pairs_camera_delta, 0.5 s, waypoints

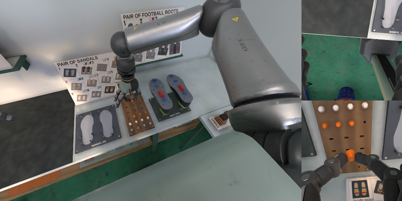R -108 -9 617, -4 60 80, -94 26 -24, 8, tips 0 -15 144, 23 82 143, 0 11 145, -23 83 143. L -538 79 349, 0 60 80, 93 -29 22, 126, tips 0 76 145, 23 -74 147, 0 -74 147, -23 -74 147. Base. Head -21 53. Camera 660, 0 -60 -80

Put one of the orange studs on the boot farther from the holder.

R: position x=+97 y=-70 z=+38 rotation rx=-0.2 ry=+0.2 rz=-0.1 grip=-8 thumb thumb_x=+0 thumb_y=+7 thumb_z=-2 index index_x=+0 index_y=-4 index_z=+2 middle middle_x=+0 middle_y=-10 middle_z=-4 ring ring_x=+0 ring_y=-4 ring_z=+1 | L: position x=+1 y=+0 z=+0 rotation rx=-0.1 ry=-0.1 rz=+0.1 | base forward=+0 left=+0 turn_left=+0.0
